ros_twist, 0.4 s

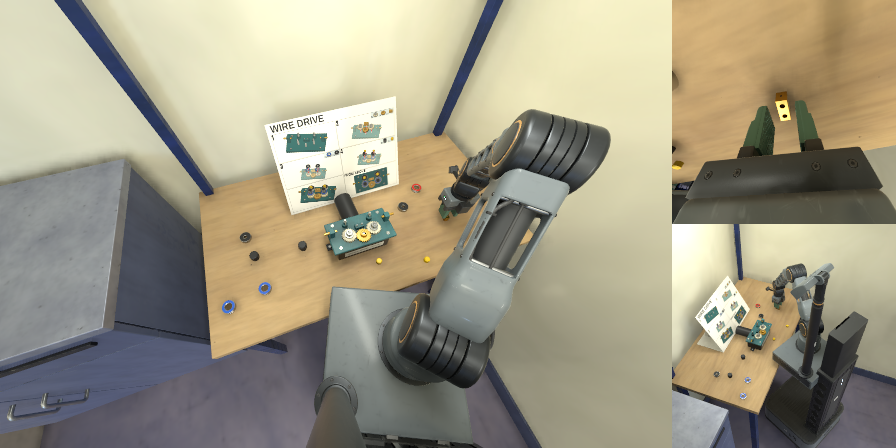R 482 -172 40, 0 0 -100, 25 -97 0, 29. Base. Head 5 60. Camera 7 172 715, 50 4 -86, 8 -100 0

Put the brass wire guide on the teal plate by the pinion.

twist: {linear: {x: 0.000, y: 0.000, z: -0.037}, angular: {x: 0.00, y: 0.00, z: 0.00}}
gripper: {position: 0.029}
cmd_vel: {linear: {x: 0.000, y: 0.000}, angular: {z: 0.000}}
head: {pan: 0.00, tilt: 0.00}
